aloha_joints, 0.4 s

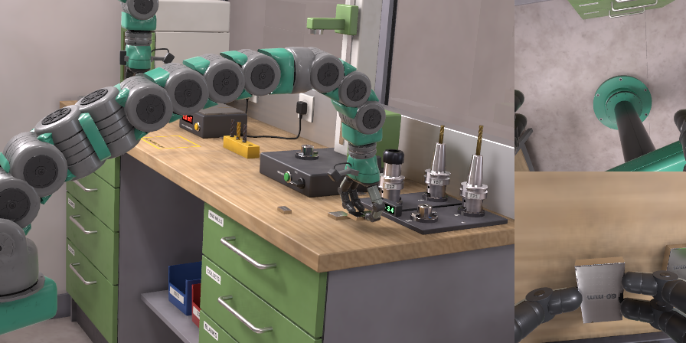R joints 24 21 1 6 4 28 -97, 770 -534 925, 18 1 -98, 34 94 7, 29, tips 0 -23 129, 12 24 130, -12 23 130. L joints -29 8 0 15 1 32 87, 531 -54 1114, 0 0 -100, -52 -85 0, 126, tips 0 75 145, 12 -74 147, -12 -74 147. Camera -766 -1522 1460, 74 63 -24, 66 -75 5
[-0.499, 0.138, -0.006, 0.267, 0.011, 0.554, 1.527, 1.00, 0.000, 0.075, 0.145, 0.012, -0.074, 0.147, -0.012, -0.074, 0.147, 0.418, 0.360, 0.024, 0.113, 0.062, 0.485, -1.685, 0.23, 0.000, -0.023, 0.129, 0.012, 0.024, 0.130, -0.012, 0.023, 0.130]

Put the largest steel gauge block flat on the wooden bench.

[-0.499, 0.137, -0.006, 0.268, 0.011, 0.553, 1.527, 1.00, 0.000, 0.075, 0.145, 0.012, -0.074, 0.147, -0.012, -0.074, 0.147, 0.435, 0.329, 0.034, 0.174, 0.052, 0.437, -1.726, 0.12, 0.000, -0.013, 0.125, 0.012, 0.015, 0.127, -0.012, 0.017, 0.127]
